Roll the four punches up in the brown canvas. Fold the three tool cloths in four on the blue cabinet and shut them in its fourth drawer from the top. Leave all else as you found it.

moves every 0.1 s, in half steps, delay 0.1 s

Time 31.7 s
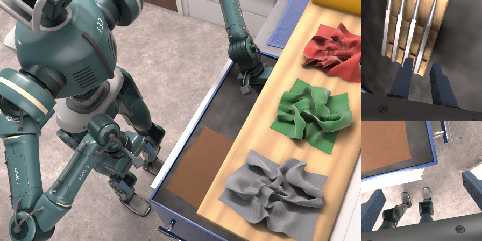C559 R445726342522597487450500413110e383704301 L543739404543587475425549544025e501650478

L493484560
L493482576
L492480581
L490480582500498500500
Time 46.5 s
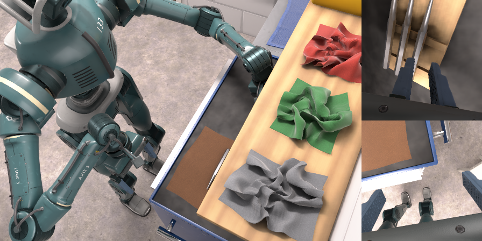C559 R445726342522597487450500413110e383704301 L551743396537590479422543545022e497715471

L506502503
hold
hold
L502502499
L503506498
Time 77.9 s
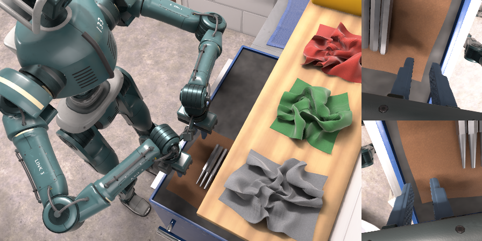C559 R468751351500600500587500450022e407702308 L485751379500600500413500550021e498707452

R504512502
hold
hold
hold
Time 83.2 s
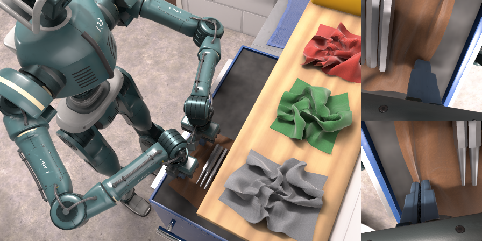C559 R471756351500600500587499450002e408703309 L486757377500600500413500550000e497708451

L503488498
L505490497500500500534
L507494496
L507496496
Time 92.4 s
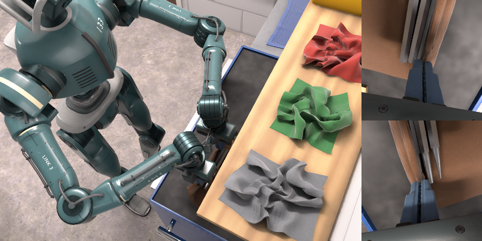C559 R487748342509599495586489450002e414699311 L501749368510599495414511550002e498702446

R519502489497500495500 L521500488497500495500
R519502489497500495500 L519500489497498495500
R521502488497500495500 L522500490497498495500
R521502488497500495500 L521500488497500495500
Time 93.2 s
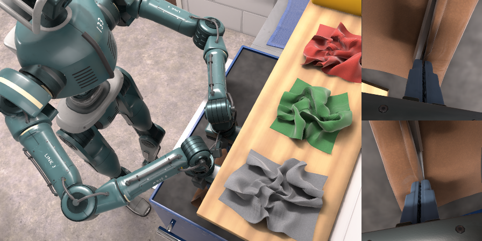C559 R496749337517598491585481451002e416698313 L510749363517598490415519549002e497700443

R518506487495500496500 L520506491496500493500
R521506488496500493500 L519506489496500493500
R519506489497500495500 L519508489497500495500
R516504491498500497500 L516506491498500497500
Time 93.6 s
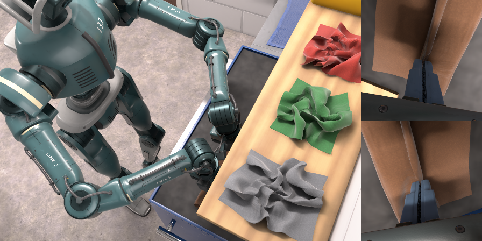C559 R500750334521597488584476452002e418699314 L515750360521597488416524548002e497700442

R510504494498500497500 L510504494498500497500
R505502497
hold
L500500500
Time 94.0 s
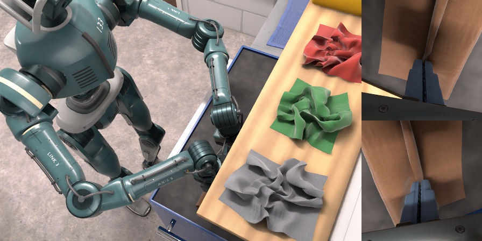C559 R502751333522597487584474452002e418699314 L517751359523596487416526548002e496701441

hold
hold
R502500496499500498500 L503500498499500498500
R508500493498500497500 L509500495
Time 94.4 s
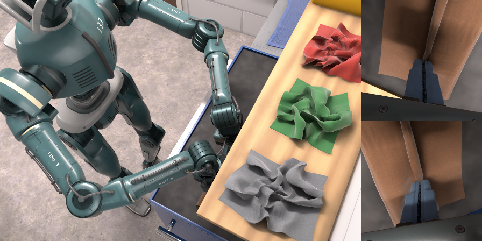C559 R502751333523596487584474452002e418699314 L517751359523596487416527548002e496701441

R514502492497500495500 L514500492500500496500
R516502491496500493500 L518500492498500492500
R516502491496500493500 L518502492495502491500
R516502491496500493500 L518504492496500493500
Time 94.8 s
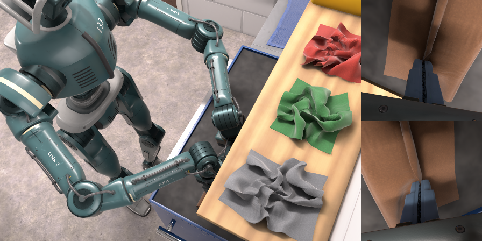C559 R505751331527595484583469453002e419699315 L520751357527595485418531548002e496700440

R514502492496500493500 L516504491497500495500
R514504492499500494500 L514504492497500495500
R512508493 L512508493
R510510494499500498500 L510512494499500498500
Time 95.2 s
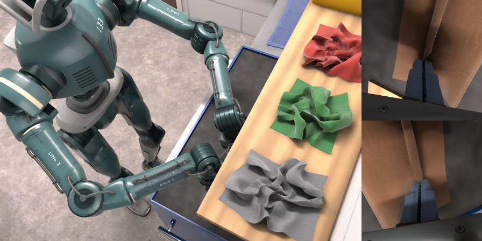C559 R508752329531594483581465453002e419700316 L523753355530594483419535547002e495701439

R507510496 L507510496
R504508495 L503508498
R502504496
R500502500 L503502501
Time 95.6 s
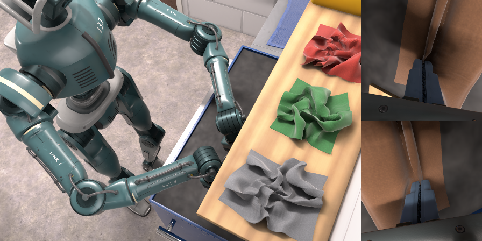C559 R510754329531593482581464454002e420701316 L524754355531594483419535547002e495701438

hold
hold
R498500501501500502500 L497500502
R495500503502500503500 L495500503501500502500
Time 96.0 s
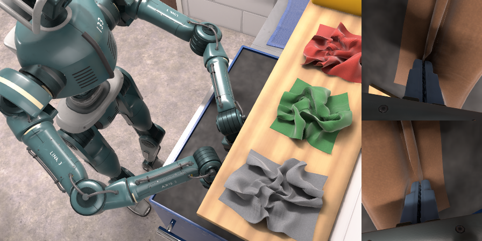C559 R509754329531593483581464453002e420701316 L524754355531594483419535547002e495701439

R491500505502500503500 L492502507503500505500
R488500507501500506500e501492497 L488500507503500505500
R485500506502502508500 L486500508503500505500
R488500507504502507500 L486502508504500507500
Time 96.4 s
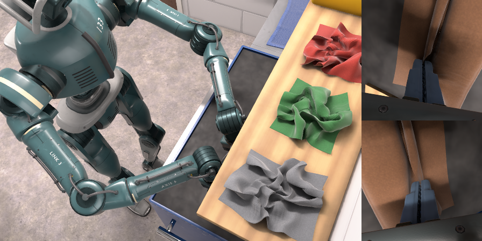C559 R507754330528595484582468453002e420700316 L522754356528595484418532548002e495702439

R488502507503500505500 L486502508504500507500
R486502508503500505500 L484502509503500505500e504494502
R486502508504500507500 L484502509503500505500
R486502508504500507500 L486502508504500507500
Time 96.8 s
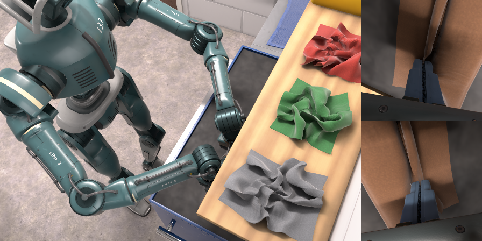C559 R505754332523596486583473452002e419699316 L519754358524596486417528548002e496701440

R486502508504500507500 L486504508504500507500
R488500507503500505500 L488502507503500505500
R490500506502500503500 L490502506503500505500
R493500504502500503500 L491502505
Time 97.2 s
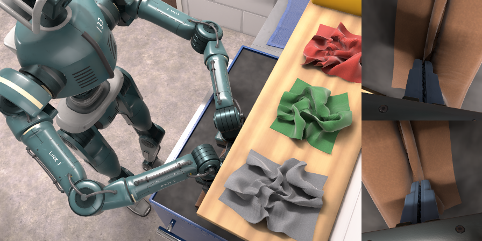C559 R502754333519598489584478451002e419700315 L516755360519597489416522549002e496701440

R497500502
hold
hold
R500500500500500500512 L502500499501500502512
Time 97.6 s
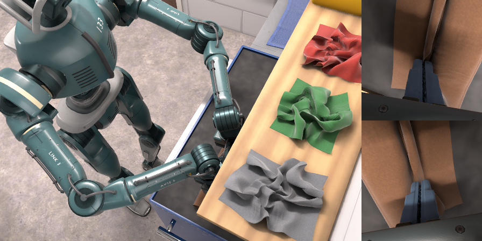C559 R501754334518598490585479451002e419700315 L516755360519598489416521549002e496701440

R500498500 L502498499
hold
hold
hold
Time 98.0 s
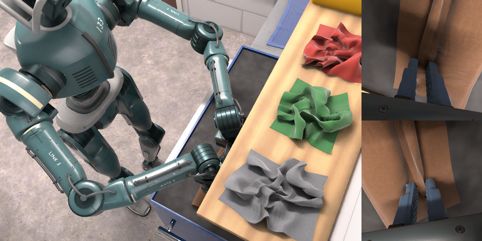C559 R501754334518598490585479451014e419700315 L516754360518598490415520549014e496701440

hold
hold
hold
R503500498499500498500 L503500498499500498500
R509498495498500497500 L509498495498498497500
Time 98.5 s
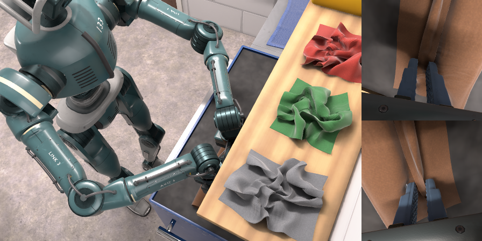C559 R501754334519598489584479451014e419700315 L516754360518598489416521549014e496701440

R512496493497500495500 L512496493497498495500
R516496491496498493500 L516496491495500491500
R516496491495498491500 L516496491494500490500
R516494491494500490500 L516496491495500491500
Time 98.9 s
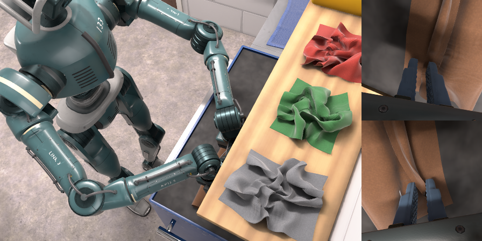C559 R505753332525596486583472452014e419699315 L520753358525596486417528547014e496701440

R517494490494500490500 L517494490495500491500
R517494490494500490500 L517494490494500490500
R516494491494500490500 L516494491494500490500
R516496491495500491500 L516494491494500490500
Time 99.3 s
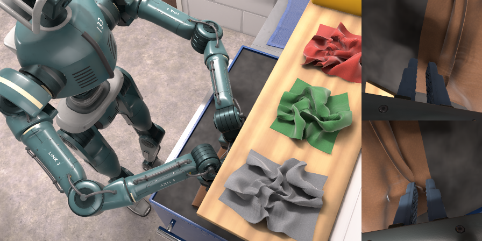C559 R508752330531593482581464454014e419699315 L523752356531593482419536546014e496700440

R514496492496500493500 L512496493495500491500
R509498495497500495500 L510498494497500495500
R503498498498500497500
hold
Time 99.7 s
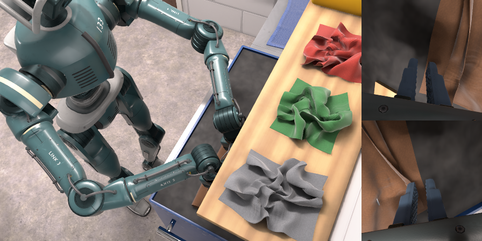C559 R510751328535592480580460455014e419699315 L525752355535592480420540545014e496700440

R500500500
hold
L498500501500500500497
R491494501 L494496506501500502500
R478486499501500502500 L488492511503500505497
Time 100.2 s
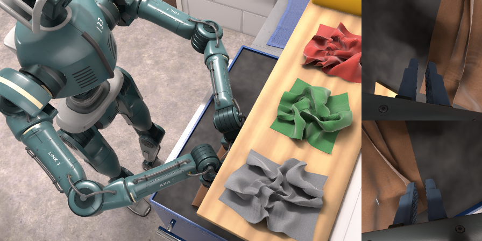C559 R510751329535592480580460455014e418699315 L525752355535592480420540545011e496700440

R466478497502500503500 L482488517505500509500
R457476497502502503504 L479488519506500510500
R454478497502506503500 L482492517504500507500
R452480498505510504504 L488498511503502505500
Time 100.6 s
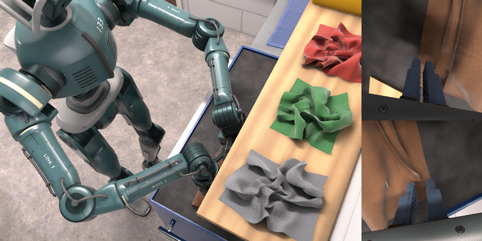C559 R502746328533592481580462453018e412698310 L521749358529594483418533547006e497700443

R451482499506514503500 L492502509
R450484497505514501504 L493502508502500503504
R450484497505514501500e465490479 L495502507502498503504
R450486497508514502504e465486479 L495502507502500503494
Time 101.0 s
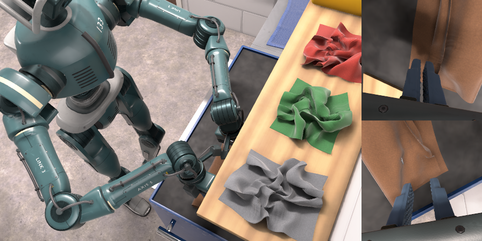C559 R491742327530594482575465444026e405696305 L519749360526595485418530548006e498700444

R449486495508512502500e464492482 L495502507502500503500
R449486495506512503504 L497504506502500503500
R448488498506514503500 L496506505502500503500
R447492496505514501504 L496506505504500502500
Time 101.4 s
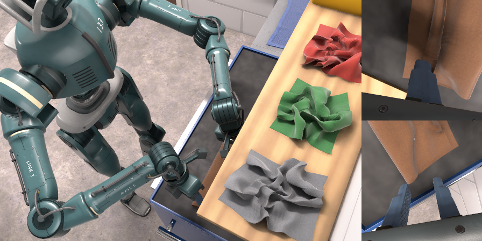C559 R479739326526595484570470435034e396695301 L518750362524596486417528548000e498701444

R447494496505512501500 L498506504504500502500
R447494496506512503500 L498508501
R457496497506510503500 L498508501499500503500
R468500497504508502500 L500506500
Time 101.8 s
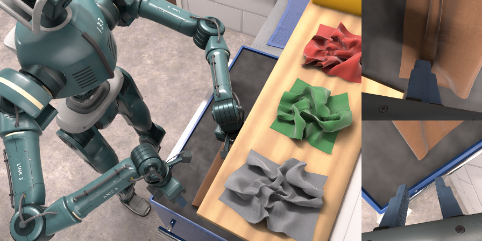C559 R468738325523596486563474427038e387694299 L517752363522597488416525549000e497701444

R483500498 L502502499501500502500
R496500500500502500503 L500500500
R500500500500500500500 L500500500
hold
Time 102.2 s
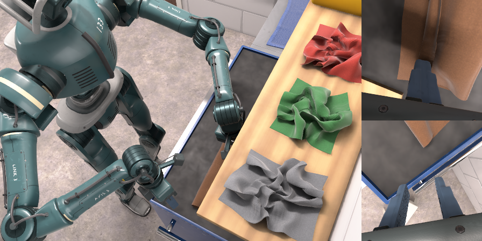C559 R464738325523596486561475425041e385694298 L517752363521597488416524549000e497701444

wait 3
L500502500
L500504500
L500506500
L500506500
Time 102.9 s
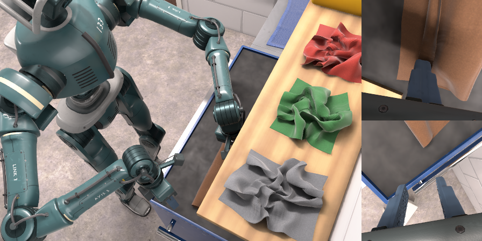C559 R464738325522597486561475425041e385694298 L517753363521597488416524549000e497702444

L500506500
L500506500
L500506500
L500506500
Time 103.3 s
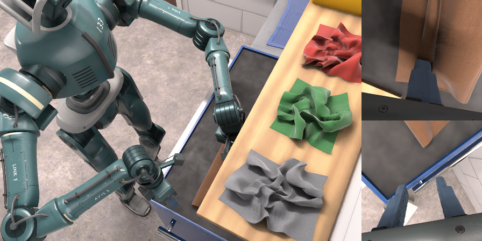C559 R464738325522597486561475425041e385694298 L517754363521597488416524549000e497702444

L500506500
L500506500
L500506500
L500506500
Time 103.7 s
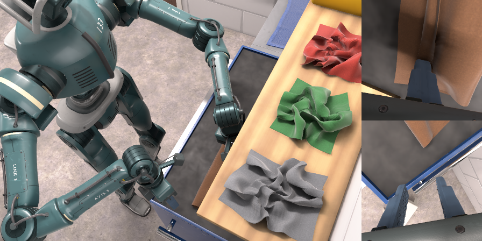C559 R464738325522597486561475425041e385694298 L517755363521597488416524549000e497703444

hold
L500502500
hold
hold
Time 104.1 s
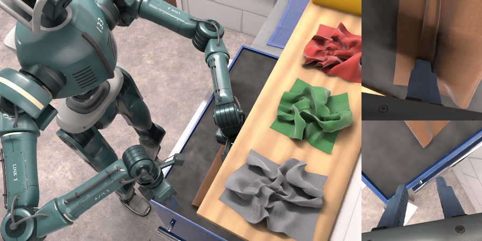C559 R464738325522597486561475425041e385694298 L517756363521597488416524549000e497703444

hold
L502500499499500498500
L505500497
L510502494499500498500
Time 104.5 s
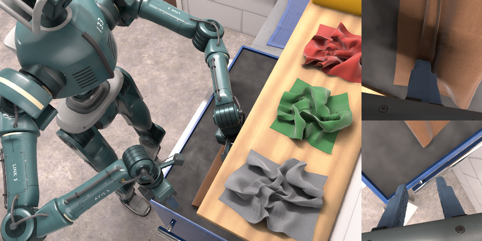C559 R464738325522597486561475425041e385694298 L518756362522597488416525548000e497703444

L514500492
L514500492499500498500
L514500492498500497500
L514500492498500497500
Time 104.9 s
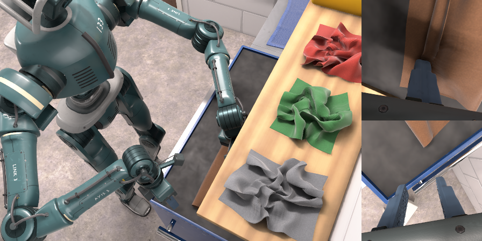C559 R464738325522597486561475425041e385694298 L521756360524596486417527548000e496703442

L516500491498500497500
L516498491498500497500
L514496492498500497500
L514496492498500497500
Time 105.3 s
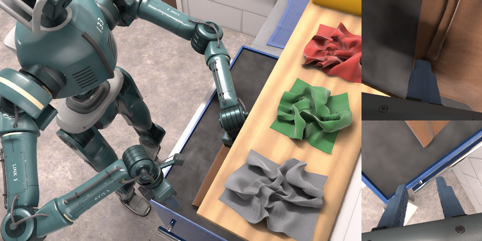C559 R464738325522597486561475425041e385694298 L524756358526595485417530548000e496702441

L514496492498500497500
L514496492497500495500
L512494493497500495500
L506490494497500495500
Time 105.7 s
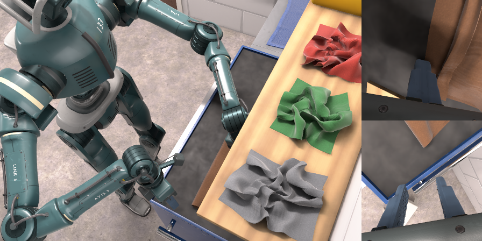C559 R464738325522597486561475425041e385694298 L527755357529594484418533547000e495701439

L500486496496500493500e507490508
L496484498495500491500
L497484499496500493500
L499488498497500495500
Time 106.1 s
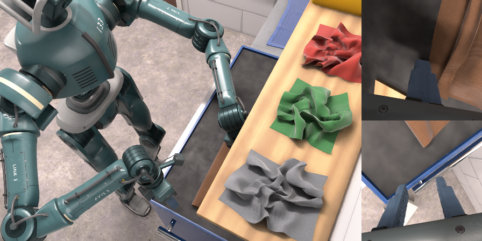C559 R464738325522597486561475425041e385694298 L527752356534592481420539546000e497700441

L501492497498500497500
hold
L500498500
hold
hold
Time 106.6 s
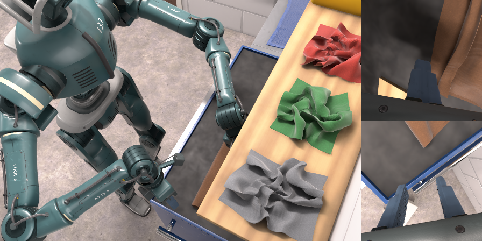C559 R464738325522597486561475425041e385694298 L527750356535591480421541546000e497699442

L490498499501500502500
L478494499503500505500
L467492496505500509500
L460492495506500510500
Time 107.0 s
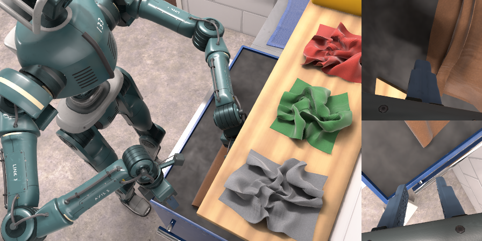C559 R464738325522597486561475425041e385694298 L523749356532593482420537547000e497699440

L456496496507500512500
L454500497508500514500
L453506495509500516500
L456510496509500516500
